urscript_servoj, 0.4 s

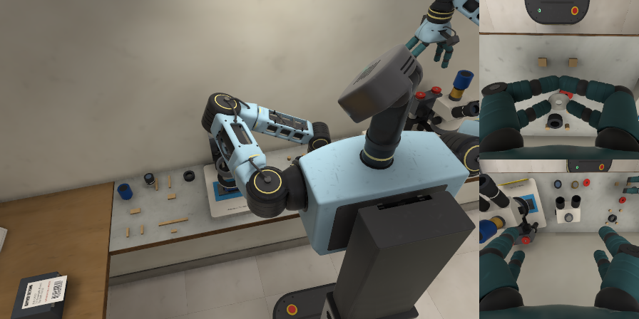R joints 147 61 -110 100 123 -115 -48, 381 -305 1291, 0 0 -100, 0 100 0, 101, tips 18 -59 131, 19 59 131, -19 59 131, -19 -59 131. L joints 99 19 -115 122 85 -66 13, 307 19 931, 0 -1 -100, 0 100 -1, 0, tips 19 5 107, 19 -6 107, -19 -17 109, -19 17 109. Torso joints 756. Base. Camera -395 339 1875, 68 -7 -73, -19 -98 -8
servoj([2.5713, 1.0699, -1.9231, 1.7517, 2.1426, -2.0114, -0.8437]) # right
rq_move(23) # right
set_thumb([0.018, -0.059, 0.131]) # right
set_index([0.019, 0.059, 0.131]) # right
set_middle([-0.019, 0.059, 0.131]) # right
set_ring([-0.019, -0.059, 0.131]) # right
servoj([1.7326, 0.3250, -2.0128, 2.1320, 1.4862, -1.1542, 0.2203]) # left
rq_move(255) # left
set_thumb([0.019, 0.005, 0.107]) # left
set_index([0.019, -0.006, 0.107]) # left
set_middle([-0.019, -0.017, 0.109]) # left
set_ring([-0.019, 0.017, 0.109]) # left
set_torso([0.756])
set_base([0.000, 0.000, 0.0000])

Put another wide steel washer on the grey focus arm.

servoj([2.5707, 1.0720, -1.9240, 1.7537, 2.1409, -2.0106, -0.8441]) # right
set_thumb([0.018, -0.060, 0.131]) # right
set_index([0.019, 0.058, 0.131]) # right
set_ring([-0.019, -0.059, 0.132]) # right
servoj([1.8701, 0.6395, -1.9635, 2.1501, 1.6589, -1.2639, -0.1145]) # left
set_thumb([0.019, 0.002, 0.105]) # left
set_index([0.019, 0.000, 0.103]) # left
set_middle([-0.019, -0.007, 0.103]) # left
set_ring([-0.019, 0.006, 0.102]) # left
set_base([0.000, 0.000, 0.0002])
